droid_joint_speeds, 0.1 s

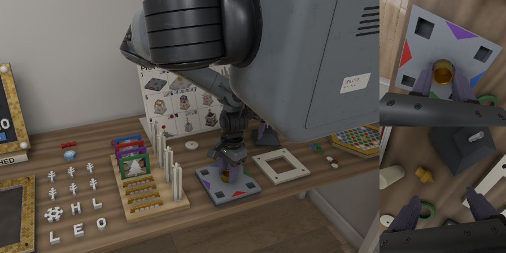R joints 80 27 -124 90 -51 -9 20, 442 -177 74, 0 0 -100, -74 -67 -1, 86. L joints 70 -1 -125 91 -56 -21 104, 293 -15 42, 0 0 -100, 98 20 0, 37. Torso joints 671. Base. Camera -377 420 749, 76 -34 -55, -40 -92 2

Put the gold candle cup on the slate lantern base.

[0.00, 0.00, 0.00, 0.00, 0.00, 0.00, 0.00, 0.09, 0.00, 0.00, 0.00, 0.01, -0.01, 0.01, 0.00, 0.45, 0.000, 0.000, 0.000, 0.00]
